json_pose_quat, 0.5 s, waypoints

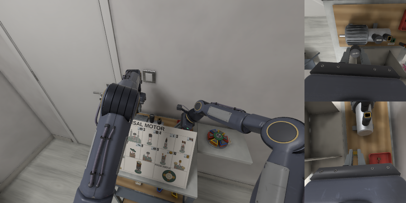R 564 7 125, -1 50 -87, 100 1 0, 13. L 587 256 207, 0 0 -100, -10 -100 0, 30. Base. Camera 57 21 747, 74 19 -64, 25 -97 0
{"right": {"position": [0.564, 0.007, 0.125], "rotation": [0.185, -0.681, -0.685, -0.181], "gripper": 0.013}, "left": {"position": [0.587, 0.256, 0.207], "rotation": [0.001, 0.999, -0.050, -0.002], "gripper": 0.030}, "base": [0.000, 0.000, 0.000]}

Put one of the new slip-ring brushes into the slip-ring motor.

{"right": {"position": [0.583, 0.053, 0.205], "rotation": [0.183, -0.683, -0.684, -0.179], "gripper": 0.000}, "left": {"gripper": 0.000}}
